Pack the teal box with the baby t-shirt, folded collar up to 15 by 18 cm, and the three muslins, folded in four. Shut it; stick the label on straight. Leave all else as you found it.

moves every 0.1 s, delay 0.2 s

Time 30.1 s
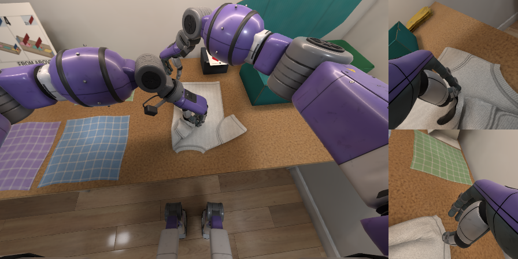C562 R478594366500600500410500543031t515524624i521570626m504570626r487570622e552542305 L502601312500600500400500500000t517448620i523441627m503454622r488453622e408544290 E500562

hold
hold
hold
hold
hold
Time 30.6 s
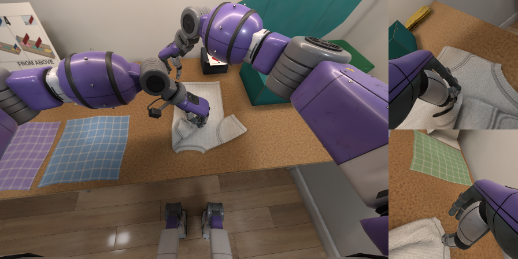C562 R477594366500600500410500543036t515521624i521572626m504572626r487573622e551542305 L503603312500600500400500500000t517448620i523441627m503454622r488453622e409546290 E500562

hold
R496502496i500501500m500501500
R491504491t500498500i500502500m500502500r500502500
R488508488
R488511487
R490513488
R493514491
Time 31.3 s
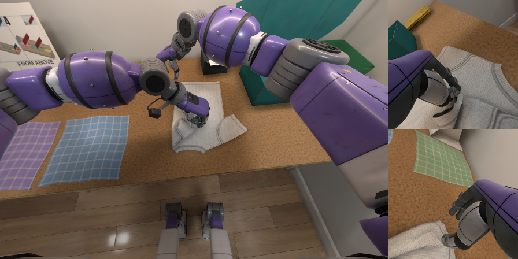C562 R474595363500600500410500543039t515520624i521574626m504574626r487574622e551543305 L503603312500600500400500500000t517448620i523441627m503454622r488453622e409545290 E500562

R497516493
R500517495e502506499
R501515497
R501511499
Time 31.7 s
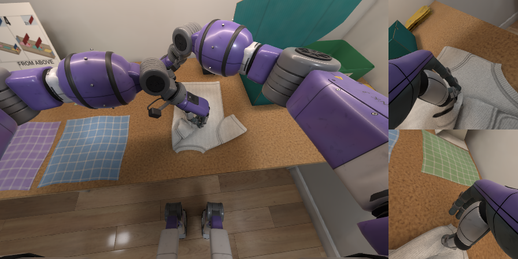C562 R471601359500600500410500543040t515519624i521574626m504574626r487575622e551546304 L503603312500600500400500500000t517448620i523441627m503454622r488453622e409545290 E500562

R500508499
R500506500
R500505500
R500504500
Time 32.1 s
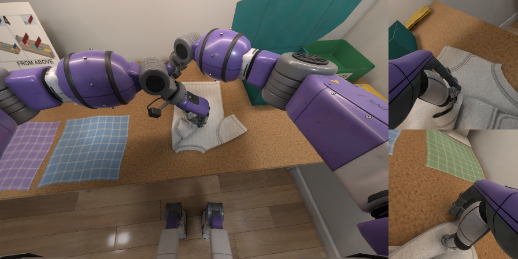C562 R471606357500600500410500543040t515519624i521574626m504574626r487575622e551548303 L503603312500600500400500500000t517448620i523441627m503454622r488453622e409545290 E500562

R500503500
hold
hold
R501502500t501503501i500498500m500498500r500498500
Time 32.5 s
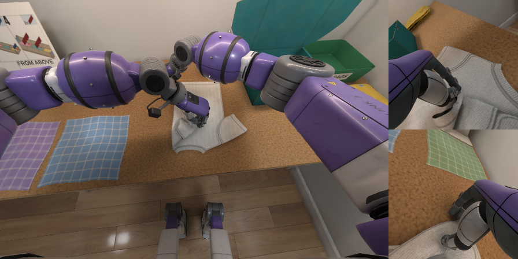C562 R471608358500600500410500543040t515519624i521574626m504574626r487575622e551549303 L503603312500600500400500500000t517448620i523441627m503454622r488453622e409545291 E500562

R502502499t501506499i500496499m500498499r500493500
R503502499t501512498i500493499m500496499
R503502499t501515497i500491498m500495499r500494500
R502501499
R502501499t501509498i500495499m500496499r500497500
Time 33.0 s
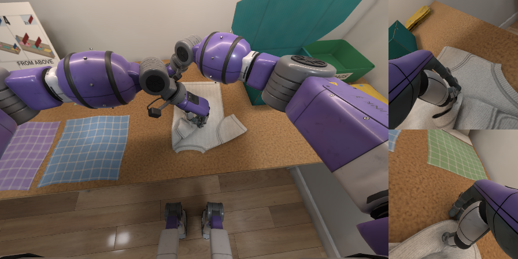C562 R472608357500600500410500543029t515526623i521568625m504571625r487569622e551549303 L503603312500600500400500500000t517448620i523441627m503454622r488453622e409545290 E500562

R503500499t500506499i500496500m500496500r500497500
R503500499r500497500
R502500499t500503500i500497500m500497500r500497500
R502500499t500504499i500497499m500497499r500496500
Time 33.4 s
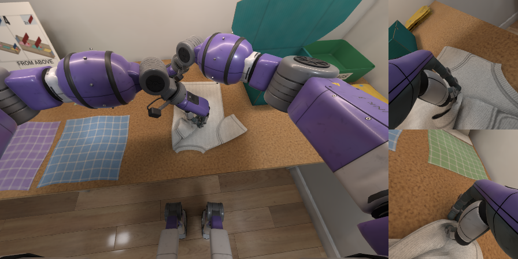C562 R473608357500600500410500543011t516537621i521561624m504566624r487565622e553549303 L503603312500600500400500500000t517448620i523441627m503454622r488453622e409545290 E500562

R503500499i500497499m500496499r500496500
R503500499t500503500i500497500
R502500498t500502500m500498500
R502500499t500502500i500498500m500498500r500498500
